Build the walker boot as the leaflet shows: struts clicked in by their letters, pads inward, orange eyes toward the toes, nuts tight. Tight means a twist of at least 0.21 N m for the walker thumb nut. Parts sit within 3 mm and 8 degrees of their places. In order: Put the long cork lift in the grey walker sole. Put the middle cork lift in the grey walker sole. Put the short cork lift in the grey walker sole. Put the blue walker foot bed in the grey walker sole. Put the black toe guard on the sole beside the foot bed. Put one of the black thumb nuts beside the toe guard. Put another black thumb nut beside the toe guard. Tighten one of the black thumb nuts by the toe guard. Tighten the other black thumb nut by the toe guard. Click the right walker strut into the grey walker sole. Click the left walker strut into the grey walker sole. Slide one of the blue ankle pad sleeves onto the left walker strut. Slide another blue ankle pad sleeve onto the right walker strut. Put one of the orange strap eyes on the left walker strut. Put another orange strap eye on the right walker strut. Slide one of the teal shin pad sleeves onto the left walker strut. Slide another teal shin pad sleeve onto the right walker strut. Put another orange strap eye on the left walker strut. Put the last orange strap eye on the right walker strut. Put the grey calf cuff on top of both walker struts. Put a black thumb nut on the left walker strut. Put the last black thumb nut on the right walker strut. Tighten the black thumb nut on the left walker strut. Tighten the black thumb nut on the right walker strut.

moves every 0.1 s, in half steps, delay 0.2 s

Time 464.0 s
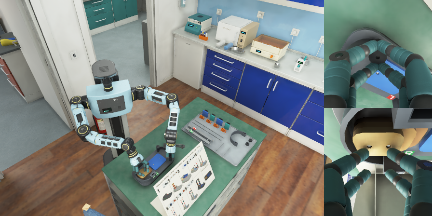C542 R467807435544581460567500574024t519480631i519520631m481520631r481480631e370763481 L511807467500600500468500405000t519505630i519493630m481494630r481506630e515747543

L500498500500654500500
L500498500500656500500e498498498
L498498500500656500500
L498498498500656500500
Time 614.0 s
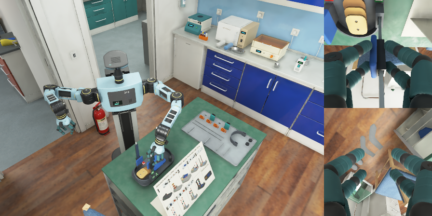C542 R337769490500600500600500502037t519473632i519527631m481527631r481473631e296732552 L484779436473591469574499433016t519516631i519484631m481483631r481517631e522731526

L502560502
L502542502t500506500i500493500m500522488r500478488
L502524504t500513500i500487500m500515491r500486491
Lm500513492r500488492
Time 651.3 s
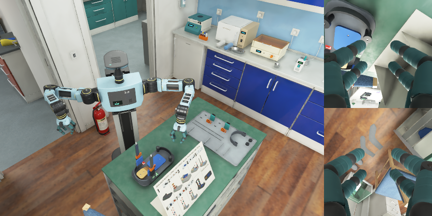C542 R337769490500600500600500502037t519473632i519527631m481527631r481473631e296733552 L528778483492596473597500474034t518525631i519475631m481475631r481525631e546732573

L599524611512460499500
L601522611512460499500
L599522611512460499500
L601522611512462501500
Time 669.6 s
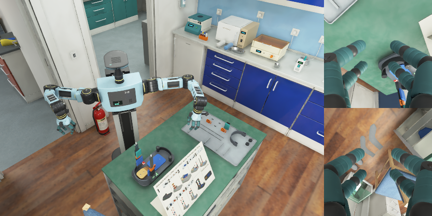C542 R337769490500600500600500502037t519473632i519527631m481527631r481473631e296733552 L555776510483598491531497405034t519525631i519475631m481475631r481525631e545736588

L607528565498412504500
L607528565496412504500e486528543
L607528565496410502500e488526536
L607528565496410502500e489524532
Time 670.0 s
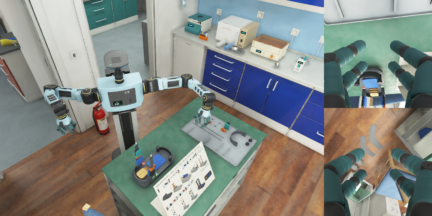C542 R337769490500600500600500502037t519473632i519527631m481527631r481473631e296733552 L570780519485597483569497428034t519525631i519475631m481475631r481525631e544739595

L605528563494410502500e489520528
L605528563494412500500e491516522
L605528563494412500500e491512518
L605528563494412498500e496508510
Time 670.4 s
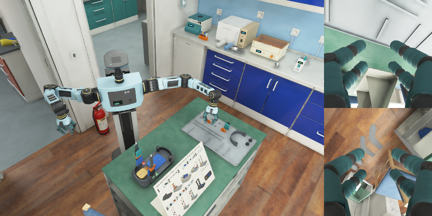C542 R337769490500600500600500502037t519473632i519527631m481527631r481473631e296732552 L590786531495596474597498476034t519525631i519475631m481475631r481525631e542743601

L607528563492410498500e498502506
L607528563492412498500e500498498
L607528563492412498500e505494488
L603530559494414498500e507492476
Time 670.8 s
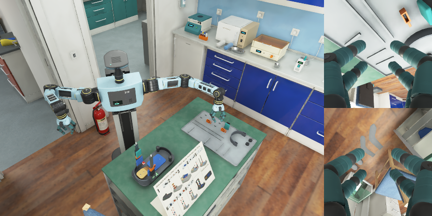C542 R337769490500600500600500502037t519473632i519527631m481527631r481473631e296732552 L605790540507595471598499520034t519525631i519475631m481475631r481525631e541744602

L592540552494422496500e513490471
L574550541496436496500
L551550530498456496500
L529542517
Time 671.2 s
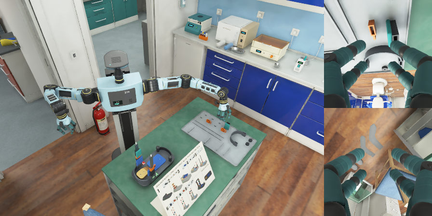C542 R337769490500600500600500502037t519473632i519527631m481527631r481473631e296732552 L623797550521594474576501565034t519525631i519475631m481475631r481525631e543742598

L514524507500490496500
hold
hold
hold
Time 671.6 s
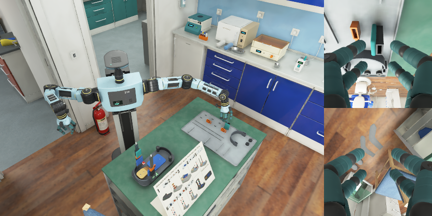C542 R337769490500600500600500502037t519473632i519527631m481527631r481473631e296732552 L627803552525594477568500573034t519525631i519475631m481475631r481525631e544741595

L498498502500500500500
hold
L498504500500502500500
L498516498500504500500
L498530498500506500500
L498544500
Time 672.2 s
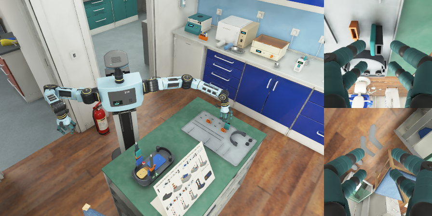C542 R337769490500600500600500502037t519473632i519527631m481527631r481473631e296732552 L627803552525594477568500573034t519525631i519475631m481475631r481525631e544741595

L498548502
L498546502
L498532502
L498518502
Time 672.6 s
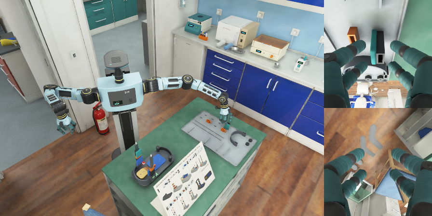C542 R337769490500600500600500502037t519473632i519527631m481527631r481473631e296732552 L627811552524594476570500571034t519525631i519475631m481475631r481525631e545741592

L498506502
hold
Lt500495500i500506500m500505500r500495500
hold
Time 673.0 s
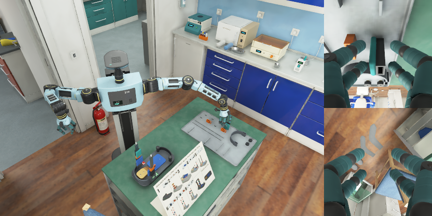C542 R337769490500600500600500502037t519473632i519527631m481527631r481473631e296732552 L627814552524594476570500571034t519525631i519475631m481475631r481525631e545741591

Lt500495500m500505500r500495500
Lt500495500i500505500m500505500r500495500
Lt500497500i500505499m500505499r500495499
Lt500491497i500515495m500515495r500486495
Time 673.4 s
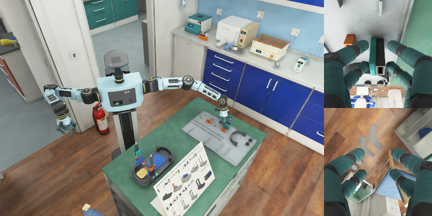C542 R337769490500600500600500502037t519473632i519527631m481527631r481473631e296732552 L627814552524594476570500571023t519520631i519480631m481480631r481520631e545741591

Lt500487494i500522490m500523490r500478490
Lt500489495i500518492m500520491r500480491
L498492500t500505502i500492503m500501500r500499500
L498484500r500499501
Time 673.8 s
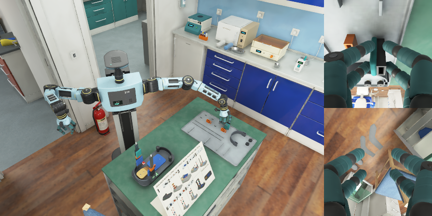C542 R337769490500600500600500502037t519473632i519527631m481527631r481473631e296732552 L627814552524594476570500571003t519512629i519492628m481483631r481518631e545741591

L498468500r500498501
L498448502m500503500
L498442502t500501501r500496500
L500446502m500504500r500495499
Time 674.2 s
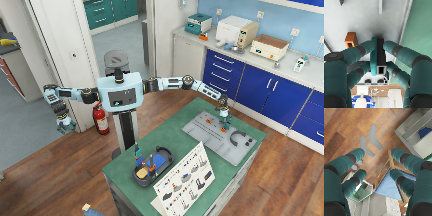C542 R337769490500600500600500502037t519473632i519527631m481527631r481473631e296732552 L627812552524594476570500571013t519516630i519487630m481481631r481519632e545741592

L498462502m500505499
hold
Lr500495498
Lm500506498r500494498
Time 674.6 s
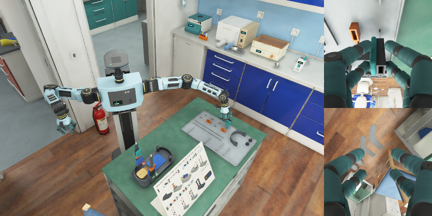C542 R337769490500600500600500502037t519473632i519527631m481527631r481473631e296732552 L627804552524594476570500571016t519517631i519484631m481481632r481518632e544741594

hold
Lm500507498r500494498
hold
Lm500507498r500493498
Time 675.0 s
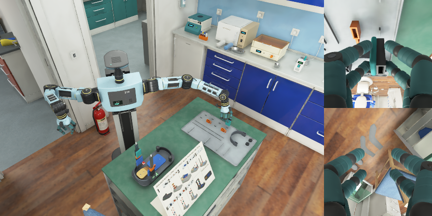C542 R337769490500600500600500502037t519473632i519527631m481527631r481473631e296732552 L627803552524594476570500571016t519517631i519484631m481482632r481518632e544741595

L496498500m500508497r500493497
Le500494504
Lr500492497
L496498500m500508497r500492497
Lm500509497
Lr500491497
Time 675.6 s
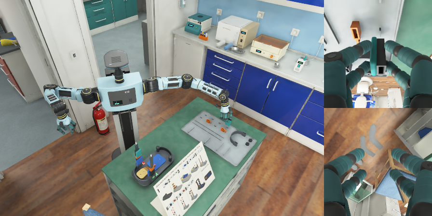C542 R337769490500600500600500502037t519473632i519527631m481527631r481473631e296732552 L627803552524594476570500571016t519517631i519484631m481482631r481518631e544740595

hold
L498494502
L496484500m500510497r500490497
L492472496500502500500
L475452483500508500500
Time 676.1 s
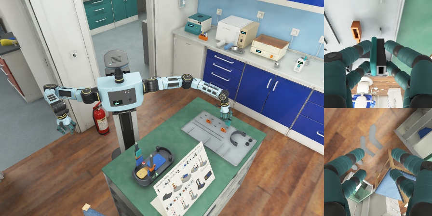C542 R337769490500600500600500502037t519473632i519527631m481527631r481473631e296732552 L627802552524594476570500571016t519517631i519484631m481482631r481518631e544740595

L454436466500514500500r500489497
L428432447500522500500m500511496r500489496
L411436432500528500500
L398444421500532500500r500488496
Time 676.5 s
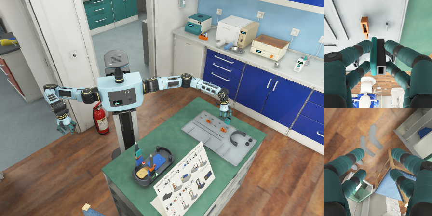C542 R337769490500600500600500502037t519473632i519527631m481527631r481473631e296732552 L621794547523594475575500567016t519517631i519484631m481482631r481518631e542741600

L394448417500532502500
L392450417500534502500m500512496e498506504
L392450417500534502500r500488496
L390450417500534502500
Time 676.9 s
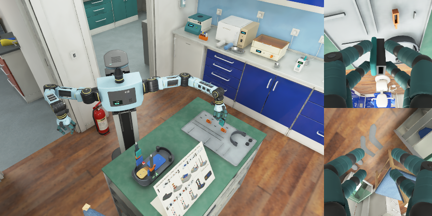C542 R337769490500600500600500502037t519473632i519527631m481527631r481473631e296732552 L607786536519594472584499555016t519517631i519484631m481482631r481518631e541742603

L390452415500534502500r500487496
L390452415500534502500m500513496
L390452415500534502500
L390452415500534502500m500513495r500487495
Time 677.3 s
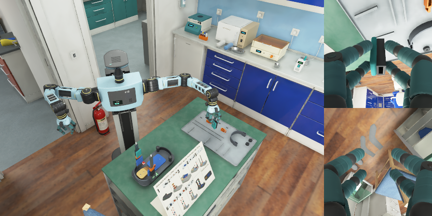C542 R337769490500600500600500502037t519473632i519527631m481527631r481473631e296732552 L587777520513594469593499536016t519517631i519484631m481482631r481518631e542741601

L390452415500534502500r500486495
L390452417500534502500m500514495
L390450417500534502500
L390450417500534502500
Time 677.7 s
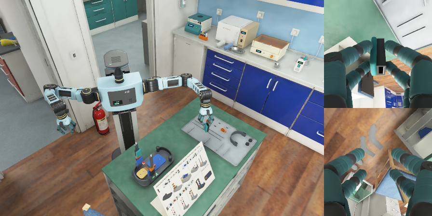C542 R337769490500600500600500502037t519473632i519527631m481527631r481473631e296732552 L570769506507594467598499518016t519517631i519484631m481482631r481518631e544737594

L392452417500534502500
L392452417500534502500m500515495r500485495e502454422
L392452417500534502500e498450418
L394450417500532500500r500485494e492448416
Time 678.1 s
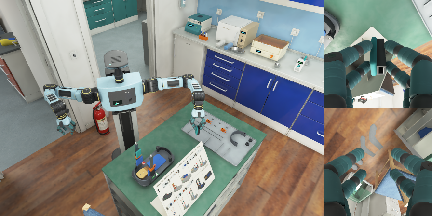C542 R337769490500600500600500502037t519473632i519527631m481527631r481473631e296732552 L552762492500595467600499499016t519517631i519484631m481482631r481518631e546731583

L394450419500532500500m500515494
L392452417498532500500
L392450417498534500500m500516494r500484494
L392450417498534502500
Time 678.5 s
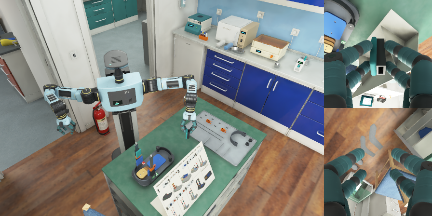C542 R337769490500600500600500502037t519473632i519527631m481527631r481473631e296732552 L537755479495595468599499483016t519517631i519484631m481482632r481517631e545725572

L392452417500534502500
L394452417498532500500
L394452417498532500500
L394452419498532500500m500517493r500483493
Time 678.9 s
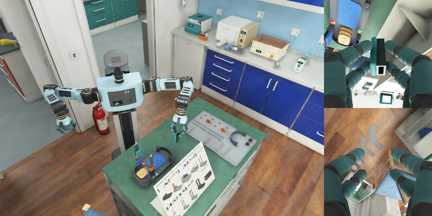C542 R337769490500600500600500502037t519473632i519527631m481527631r481473631e296732552 L517746463488595470593500463016t519517631i519484631m481483631r481517631e537716552

L394450419498532500500
L394452419498532500500
L396454419498532500500
L401472423498530500500
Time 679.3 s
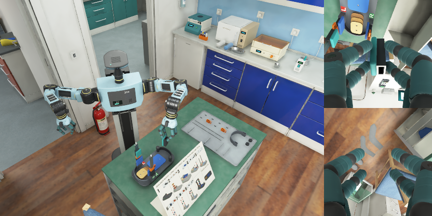C542 R337769490500600500600500502037t519473632i519527631m481527631r481473631e296732552 L500738449483595473584500446016t519517631i519484631m481483631r481517631e524711535

L411490432498526500500m500518493
L438512453498518500500
L467524474r500482493
L490522492498504500500
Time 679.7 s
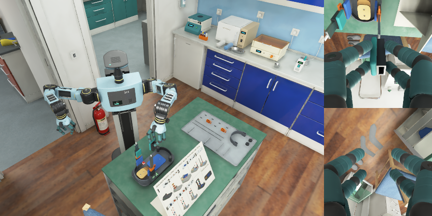C542 R337769490500600500600500502037t519473632i519527631m481527631r481473631e296732552 L484735438479595477575500434016t519517631i519484631m481483631r481517631e506710522

Lm500518492
Lr500482492
L502500504m500519492
Lr500481492
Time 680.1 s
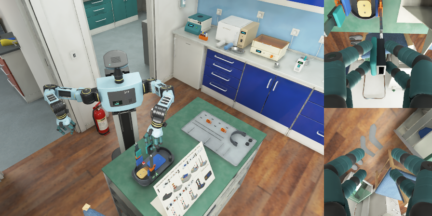C542 R337769490500600500600500502037t519473632i519527631m481527631r481473631e296732552 L483738436479595477573500432016t519517631i519484631m481483631r481517631e505711521

hold
hold
hold
hold
L506500506m500520492
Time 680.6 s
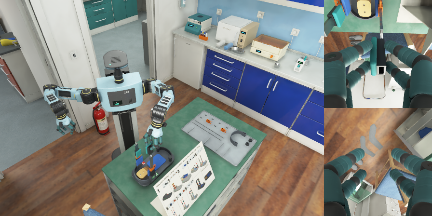C542 R337769490500600500600500502037t519473632i519527631m481527631r481473631e296732553 L483738436479595476574500432016t519517631i519484631m481483631r481517631e506711521

Lr500480492
L506500506
hold
hold
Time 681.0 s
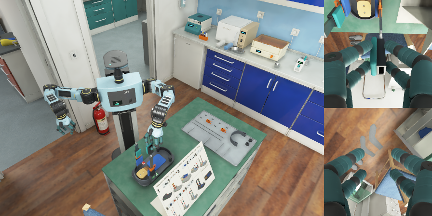C542 R337769490500600500600500502037t519473632i519527631m481527631r481473631e296732553 L483738436479595476574500432016t519517631i519484631m481483631r481517631e506711521

L502498504m500520491
Lr500480491
Lm500521491r500479491
L502502502
L502506502
L500508500
L500508500
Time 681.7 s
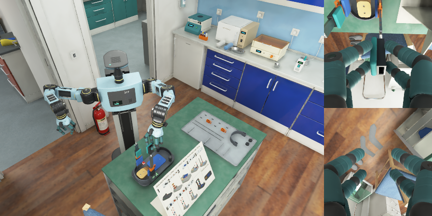C542 R337769490500600500600500502037t519473632i519527631m481527631r481473631e296732553 L484738436479595476574500432016t519517631i519484631m481483631r481517631e506711521

L500512502
L502516502r500478491
L502520504m500522491
L502524504
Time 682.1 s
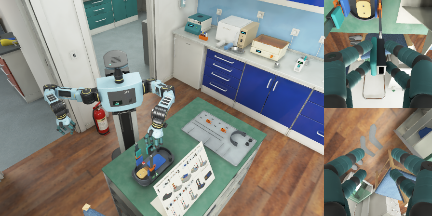C542 R337769490500600500600500502037t519473632i519527631m481527631r481473631e296732552 L483739436479595476574500432016t519517631i519484631m481483631r481517631e507712521

L502526504
L502528504
L502528502m500522490r500478490
L502528502
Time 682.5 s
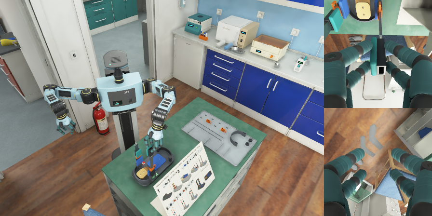C542 R337769490500600500600500502037t519473632i519527631m481527631r481473631e296732553 L483744436479595476574500432016t519517631i519484631m481483631r481517631e509714521

L502524504r500477490
L502520504m500523490
hold
hold
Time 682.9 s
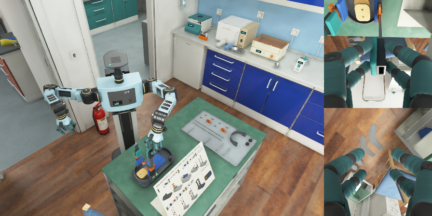C542 R337769490500600500600500502037t519473632i519527631m481527631r481473631e296732553 L483748436479595476574500432016t519517631i519484631m481483631r481517631e510715522

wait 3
Lr500476490
Lm500524490
hold
L500500502
Lm500524489r500476489
hold
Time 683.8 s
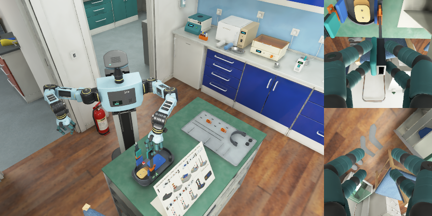C542 R337769490500600500600500502037t519473632i519527631m481527631r481473631e296732553 L483750436479595476574500432016t519517631i519484631m481483631r481517631e511716522

hold
L502498504
L502500504m500525489r500475489
L502508504
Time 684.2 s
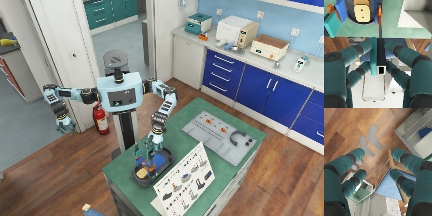C542 R337769490500600500600500502037t519473632i519527631m481527631r481473631e296732553 L483750436479595476574500432016t519517631i519484631m481483631r481517631e511716522

L502520504e506502502
L502542504m500525488r500475488
L502564502
L502582504
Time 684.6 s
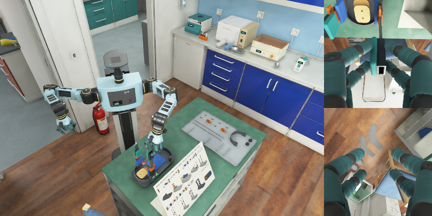C542 R337769490500600500600500502037t519473632i519527631m481527631r481473631e296732553 L483752436479595476574500432016t519517631i519484631m481483631r481517631e512716522

L502590502
L502584504
L502570502
L500552504r500474488
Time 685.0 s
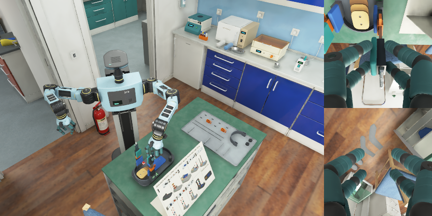C542 R337769490500600500600500502037t519473632i519527631m481527631r481473631e296732553 L483765436479595476574500432016t519517631i519484631m481483631r481517631e515721522

L502536504t500506499i500494500m500520489r500480489
L502520504t500512500i500487501m500512492r500488492
L502510502i500487500m500510492r500490492
Li500491500m500508493r500492493
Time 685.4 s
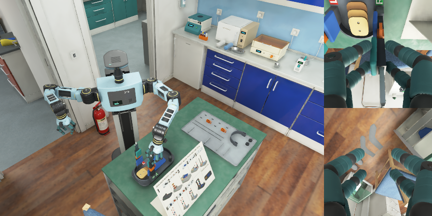C542 R337769490500600500600500502037t519473632i519527631m481527631r481473631e296732553 L483774436479595476574500432021t519519631i519482631m481483631r481517631e516725523

Lt500503500m500506495r500494495
Lm500504497r500496497
Lm500502499r500498499
Lm500500501r500500501
Lm500498501r500502501
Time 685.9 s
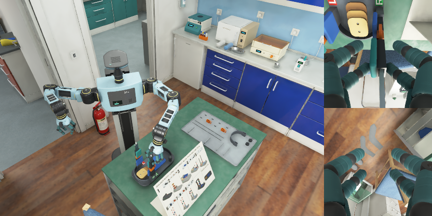C542 R337769490500600500600500502037t519473632i519527631m481527631r481473631e296732553 L483775436479595476574500432042t519529631i519471631m481482627r481519627e517725523

Lm500497502r500503502
Lm500495502r500505502
Lm500493503r500507503
Lm500493502r500507502
Lm500494501r500506501
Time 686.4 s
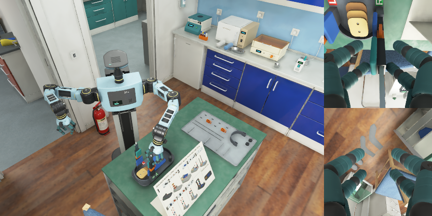C542 R337769490500600500600500502037t519473632i519527631m481527631r481473631e296732553 L483774436479595476574500432042t519529631i519471631m481479629r481521629e517725523

hold
L504494506
L509484512
L523466527
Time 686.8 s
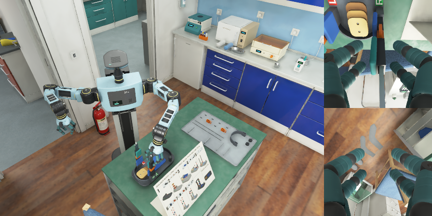C542 R337769490500600500600500502037t519473632i519527631m481527631r481473631e296732553 L483774436479595476574500432042t519529631i519471631m481472631r481528631e517725523

L536444542
L551426556500504500500t500495500i500505500m500510500r500490500
L557416567500510500500
L565432577500518500500t500495500i500505500m500504500r500496500
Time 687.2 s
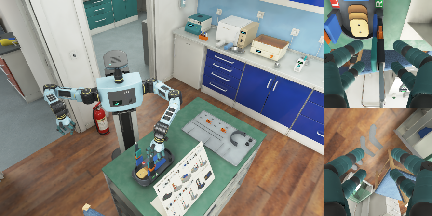C542 R337769490500600500600500502037t519473632i519527631m481527631r481473631e296732553 L486770439479595476574499432042t519529631i519471631m481471631r481529631e520723525

L574470590500528500500t500495500i500505500m500504500r500496500
L583508602502536500500t500495500i500505500
L591530608502540500500t500498500i500503500
L591538610502540500500t500492498i500512497m500512497r500488497
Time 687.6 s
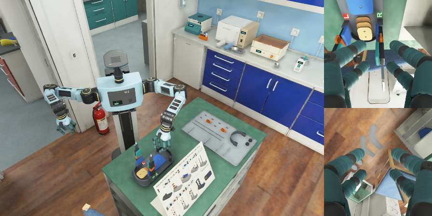C542 R337769490500600500600500502037t519473632i519527631m481527631r481473631e296732553 L496759450477595477568499427031t519523631i519476631m481478631r481522631e529720536

L591540612502540502500t500497499i500504499m500503499r500497499
L589542612502540502500t500493498i500510497m500509497r500490497
L589542610502540500500t500503501i500496501m500495501r500505501
L589542610502542500500m500495502r500505502
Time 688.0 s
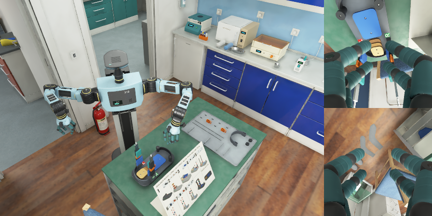C542 R337769490500600500600500502037t519473632i519527631m481527631r481473631e296732553 L512765470472594483548498412016t519516630i519484630m481486629r481514629e542727556

L589542610502542500500
L589542610502542500500i500497501
L589542610502540500500
L589542610502540500500
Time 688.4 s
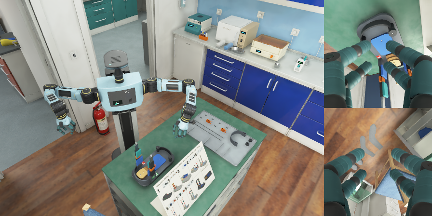C542 R337769490500600500600500502037t519473632i519527631m481527631r481473631e296732552 L526772488469594490527499404022t519519631i519481631m481482631r481518631e546732571

L589542610502540500500
L587542610502542500500
L587542610502542500500
L589542610502540500500
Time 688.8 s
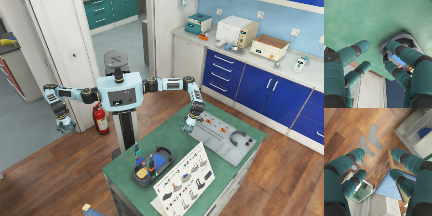C542 R337769490500600500600500502037t519473632i519527631m481527631r481473631e296732552 L541779505467594497505499400022t519519631i519481631m481481631r481519631e546735583

L589542610502540500500
L589542610502540498500
L587542610502542498500
L587540610502542498500e492510536
